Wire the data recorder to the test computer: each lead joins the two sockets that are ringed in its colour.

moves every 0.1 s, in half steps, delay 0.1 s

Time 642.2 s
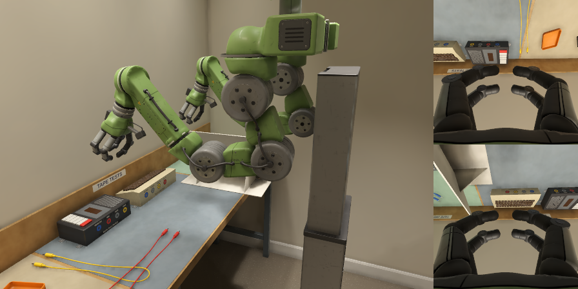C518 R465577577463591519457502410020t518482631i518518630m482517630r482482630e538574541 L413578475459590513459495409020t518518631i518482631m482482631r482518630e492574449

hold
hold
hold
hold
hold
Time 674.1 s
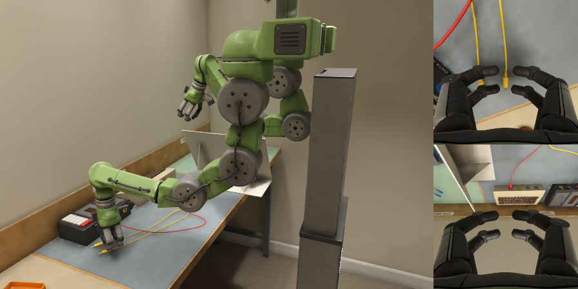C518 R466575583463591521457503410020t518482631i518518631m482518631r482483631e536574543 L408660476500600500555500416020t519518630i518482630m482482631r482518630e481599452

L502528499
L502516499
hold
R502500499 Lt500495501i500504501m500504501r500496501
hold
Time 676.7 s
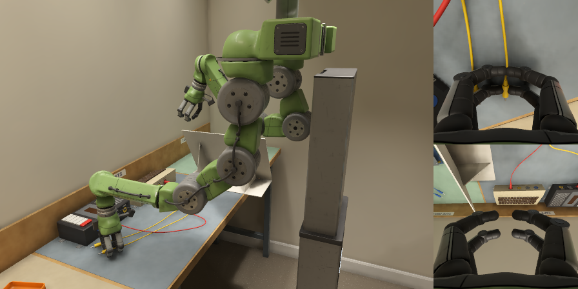C518 R466575583463591521457503410020t518482631i518518631m482518631r482483631e536574543 L408665476500600500555500416000t518506629i518495629m482490629r482510629e481600452

L513482497498504501500
L523460493500510503500
L534432494503516503500r500473480
L547416499504522505500
L558420518504536507500
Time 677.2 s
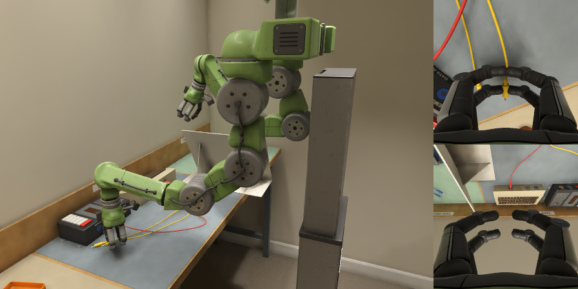C518 R466575583463591521457503410020t518482631i518518631m482518631r482483631e536574543 L413655475498600501547502412000t518506629i518495629m482490629r482510629e487600451

L565430541505548509500
L568446560505554512500
L567458571505556512500
L563466581503558513500
L552474587503558516500
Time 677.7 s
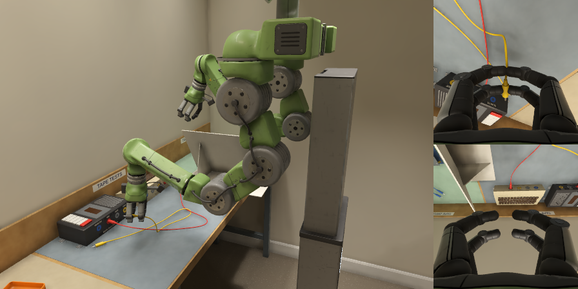C518 R466575583463591521457503410020t518482631i518518631m482518631r482483631e536574543 L431638491488599510497509400000t518506629i518495629m482490629r482510629e503599449

L538486592503552516500
L524496591502546514500
L513502573502536511500
L507502550501524507500
L504502526
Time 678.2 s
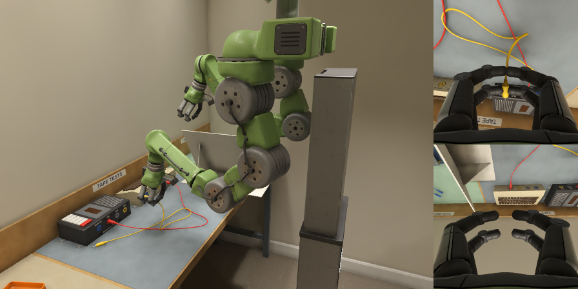C518 R466575583463591521457503410020t518482631i518518631m482518631r482483631e536574543 L437637512481597516459507409000t518506629i518495629m482490629r482510629e504600453

L502498506501502502500
hold
hold
hold
L500500500
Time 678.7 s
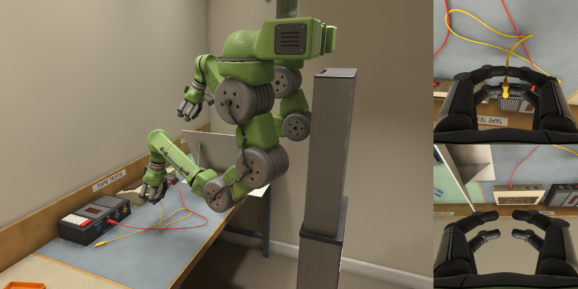C518 R466575583463591521457503410020t518482631i518518631m482518631r482483631e536574543 L437637513481597517458507410000t518506629i518495629m482490629r482510629e504600453

L500500500
L490506504497502497500
L475516508493502492500
L456528517488502489500
L440542523481502485500
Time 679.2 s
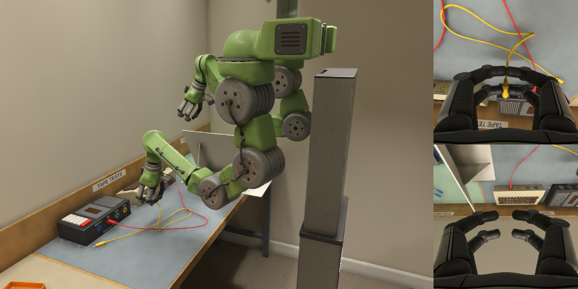C518 R466575583463590521457503410020t518482631i518518631m482518631r482483631e536574543 L434640515485598513457505410000t518506629i518495629m482490629r482510629e500599456

L440550523483502483500
L452556518488500486500
L470554511495500491500
L482546507498500494500
L490530504497500497500
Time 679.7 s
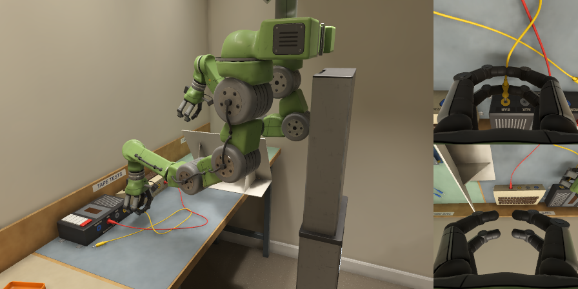C518 R466575583463591521457503410020t518482631i518518631m482518631r482483631e536574543 L421655520498600501456500410000t518506629i518495629m482490629r482510629e482593470

L493514501
L493504501
L494500502
L494498502
hold
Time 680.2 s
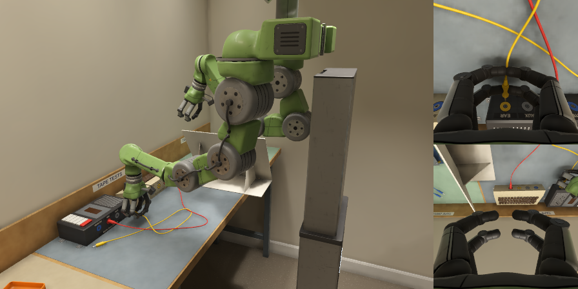C518 R466575583463591521457503410020t518482631i518518631m482518631r482483631e536574543 L418657521499600500456500410000t518506629i518495629m482490629r482510629e479592472

hold
Lt501482486
L500498500
L497498503
L493498504
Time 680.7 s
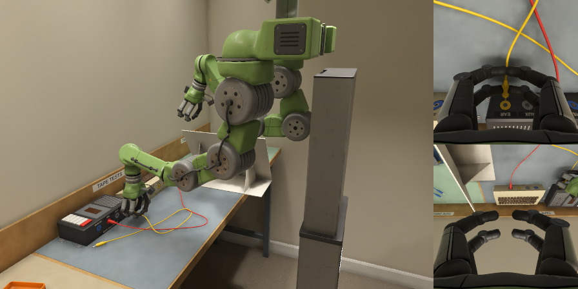C518 R466575583463591521457503410020t518482631i518518631m482518631r482483631e536574543 L418657521499600500456500410000t518506629i518495629m482490629r482510629e479592472

L493500504
L491498502501498502500
L493498501
L493496504
L493498504
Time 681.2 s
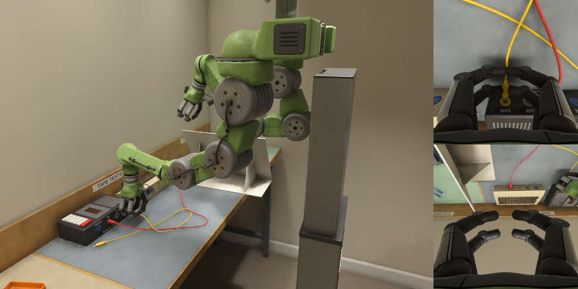C518 R466575583463591521457503410020t518482631i518518631m482518631r482483631e536574543 L415657523498600501457500410000t519506629i518495629m482490629r482510629e477591473

L493498504
L491498502
L490498504
L487498506
L487498506
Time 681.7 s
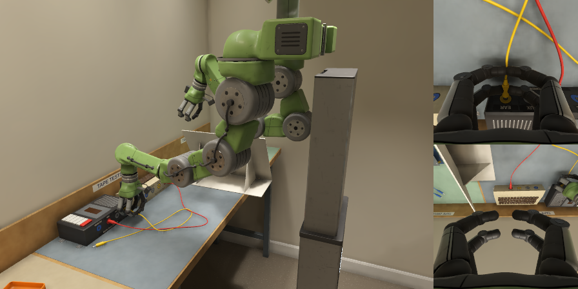C518 R466575583463590521457503410020t518482631i518518631m482518631r482483631e536574543 L414657523498600501457500410000t519506629i518495629m482490629r482511629e475589475

L486496505
L481496506501502502500
L478496508
L477496510
L472494511
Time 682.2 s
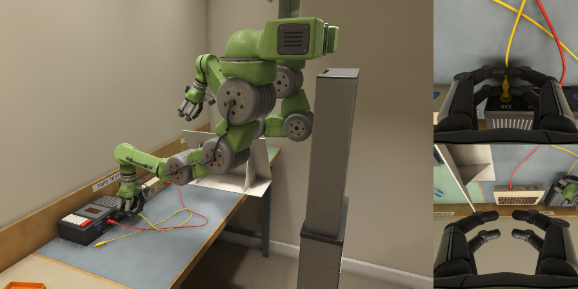C518 R467575582463590521457503410020t518482631i518518631m482518631r482483631e536574543 L413657524498600501457500410000t519506629i518495629m482490629r482511629e473589475

L472494511
hold
hold
hold
L493496504
